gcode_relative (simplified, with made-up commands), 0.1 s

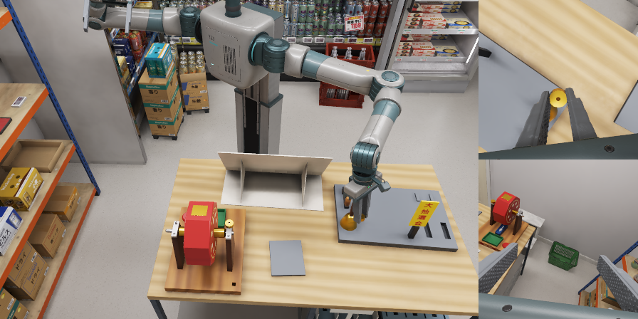R 511 -196 611, 66 56 -51, 72 -66 20, 128. L 340 805 182, 4 19 -98, 98 -22 -1, 25. Base. Camera 1136 983 1216, -51 -47 -72, -65 76 -3

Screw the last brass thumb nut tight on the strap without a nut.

T2 G91 G1 X16.7 Y-13.4 Z7.5 A-0.1 B0.2 C1.8 S0.0
